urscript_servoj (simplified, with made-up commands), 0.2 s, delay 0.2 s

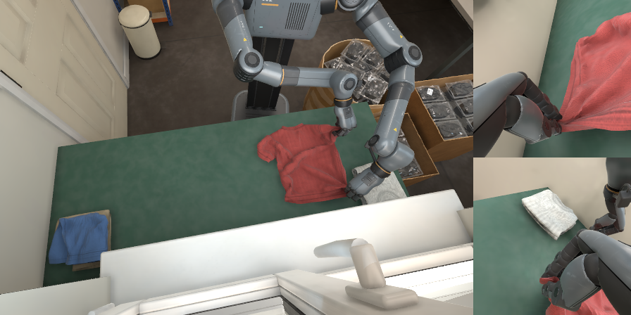R joints 75 -4 -89 83 34 -73 85, 426 293 79, 0 -2 -100, 89 45 -1, 0, tips 15 32 122, 23 46 123, 6 47 125, -13 48 121. L joints 43 58 -45 76 87 -47 -35, 685 314 65, 11 3 -99, -69 73 -5, 0, tips 15 -38 124, 24 -51 125, 6 -48 125, -13 -48 121. Torso joints 645. Base. Camera 952 -111 974, -38 -2 -93, -8 100 1
right: servoj([1.3023, -0.0623, -1.5499, 1.4415, 0.5885, -1.2660, 1.4895])
right: rq_move(255)
right: set_thumb([0.015, 0.032, 0.122])
right: set_index([0.023, 0.046, 0.123])
right: set_middle([0.006, 0.047, 0.125])
right: set_ring([-0.013, 0.048, 0.121])
left: servoj([0.7446, 1.0076, -0.7785, 1.3324, 1.5225, -0.8145, -0.6120])
left: rq_move(255)
left: set_thumb([0.015, -0.038, 0.124])
left: set_index([0.024, -0.051, 0.125])
left: set_middle([0.006, -0.048, 0.125])
left: set_ring([-0.013, -0.048, 0.121])
set_torso([0.645])
set_base([0.000, 0.000, 0.0000])

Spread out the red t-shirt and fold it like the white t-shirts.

right: servoj([1.3667, -0.1079, -1.6227, 1.3676, 0.6351, -1.1748, 1.5307])
right: set_thumb([0.021, 0.063, 0.108])
right: set_index([0.022, 0.027, 0.113])
right: set_middle([0.006, 0.037, 0.119])
right: set_ring([-0.012, 0.048, 0.121])
left: servoj([0.7423, 0.9921, -0.7772, 1.2847, 1.5452, -0.8203, -0.6668])
left: set_thumb([0.022, -0.077, 0.103])
left: set_index([0.022, -0.027, 0.113])
left: set_middle([0.006, -0.036, 0.118])
set_base([0.000, 0.000, -0.0002])
